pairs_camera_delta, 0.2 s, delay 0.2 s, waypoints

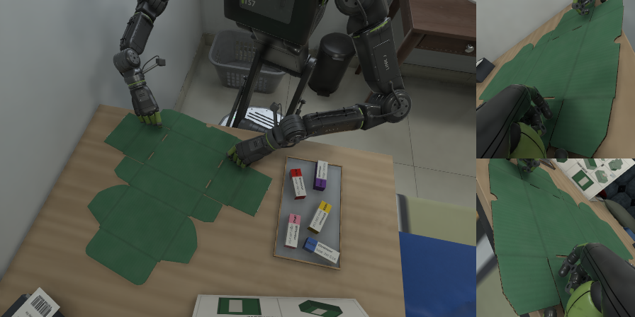R -291 -133 960, 5 59 81, 43 72 -55, 27, tips 17 18 107, 17 75 107, 6 44 74, -10 40 66, -21 39 60. L 15 5 894, -18 48 86, 96 -9 25, 27, tips 16 -17 107, 16 -75 107, 6 -44 75, -10 -40 66, -22 -39 60. Base. Camera 798, 2 -46 -89

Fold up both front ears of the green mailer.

R: position x=+13 y=-6 z=-23 rotation rx=-0.4 ry=+0.5 rz=-0.4 grip=-11 thumb thumb_x=+4 thumb_y=+0 thumb_z=+0 index index_x=+0 index_y=+0 index_z=+0 middle middle_x=+0 middle_y=+0 middle_z=+1 ring ring_x=+0 ring_y=+0 ring_z=+0 little little_x=+0 little_y=+0 little_z=+0 | L: position x=-11 y=-19 z=-22 rotation rx=-0.1 ry=-0.8 rz=+0.0 grip=-1 thumb thumb_x=+4 thumb_y=-1 thumb_z=-1 index index_x=+0 index_y=+0 index_z=+0 middle middle_x=+0 middle_y=+0 middle_z=+0 ring ring_x=+0 ring_y=+0 ring_z=-2 little little_x=+1 little_y=+0 little_z=+0 | base forward=+0 left=+0 turn_left=+0.0
